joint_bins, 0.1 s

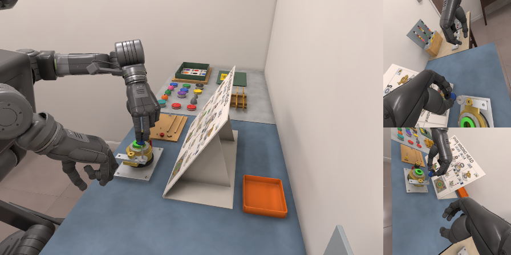R joints 121 80 -90 121 99 -70 9, 431 -289 163, 0 1 -100, 83 56 0, 22, tips 15 28 125, 24 65 125, 6 65 126, -10 40 66, -21 39 59. L joints 98 15 -68 92 82 -75 10, 494 -84 151, 1 0 -100, -41 91 0, 14, tips 15 -32 124, 23 -60 125, 6 -61 125, -10 -42 56, -22 -42 51. Torso joints 187. Base. Camera 619 -703 533, 2 87 -50, 100 -1 3

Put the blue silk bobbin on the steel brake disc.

128 128 128 128 128 128 128 58 128 128 128 128 128 128 128 128 128 128 128 128 128 128 128 128 128 128 128 128 128 128 1 128 128 128 128 128 128 128 128 128 128 128 128 128 128 128 128 128 128 128
